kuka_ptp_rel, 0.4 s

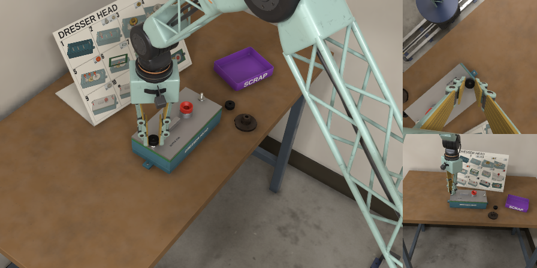R joints 13 45 96 0 39 34, 833 -192 108, 0 0 -100, 73 68 0, 28. Torso joints 148. Camera 202 599 1249, 35 -57 -74, -81 -58 7

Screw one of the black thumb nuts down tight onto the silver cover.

PTP_REL {A1 0.04, A2 -0.02, A3 0.07, A4 0.02, A5 -0.07, A6 34.53}
GRIP(17.8)
